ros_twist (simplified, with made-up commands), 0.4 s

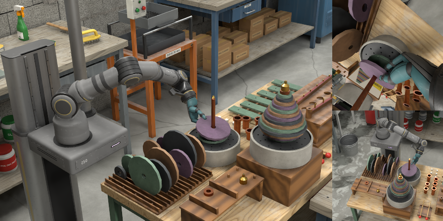R 402 385 121, 98 -20 -1, -1 0 -100, 6, tips 13 26 105, 18 44 106, 4 45 105. Base. Camera 1501 -949 1089, -62 63 -47, 73 68 -4

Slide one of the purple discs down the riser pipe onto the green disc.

twist: {linear: {x: 0.001, y: 0.000, z: -0.012}, angular: {x: 0.11, y: 0.53, z: 0.00}}
gripper: {position: 0.000}
thumb: {thumb_x: 0.000, thumb_y: 0.002, thumb_z: -0.002}
index: {index_x: 0.000, index_y: 0.000, index_z: 0.000}
middle: {middle_x: 0.000, middle_y: 0.000, middle_z: 0.000}
cmd_vel: {linear: {x: 0.000, y: 0.000}, angular: {z: 0.000}}
